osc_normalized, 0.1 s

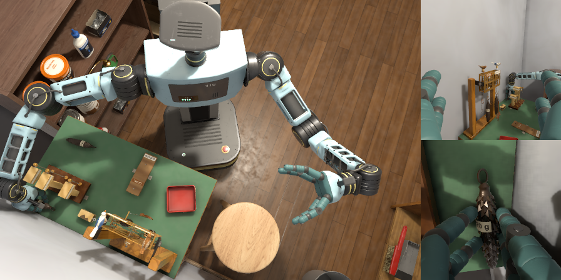R 391 -667 29, 12 -8 -99, 85 -51 14, 21, tips 22 -23 135, 19 14 140, -19 18 141, -19 -19 132. L 517 194 438, 7 -98 18, -100 -7 0, 112, tips 19 66 131, 19 -66 131, -19 -66 131, -19 66 131. Base. Camera 582 -25 1237, -28 4 -96, 13 99 0

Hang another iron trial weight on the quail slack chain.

[-0.004, 0.006, 0.019, 0.009, 0.017, 0.000, 0.82, -0.014, 0.035, -0.016, 0.000, 0.000, 0.000, 0.000, 0.000, 0.000, 0.000, 0.000, 0.000, 0.000, 0.000, 0.000, 0.000, 0.000, 0.000, -1.00, 0.000, 0.000, 0.000, 0.000, 0.000, 0.000, 0.000, 0.000, 0.000, 0.000, 0.000, 0.000, 0.000, 0.000, 0.000]
